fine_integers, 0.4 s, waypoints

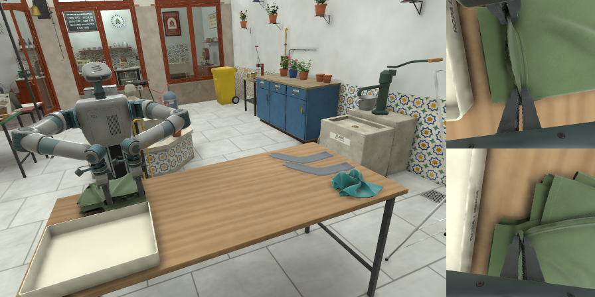R 652 -26 51, -8 0 -100, -100 -5 8, 7. L 646 121 50, -8 -1 -100, -100 -4 8, 6. Base. Camera 1851 146 728, -87 31 -39, 36 93 -7
65194,-2595,5069,22319,-21284,-938,703,64600,12146,5005,22200,-21275,-787,649,0,0,0

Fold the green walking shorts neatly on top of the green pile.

64840,-2551,6655,21887,-21750,-798,688,64328,12460,6787,21879,-21831,-793,634,-17,-1,0
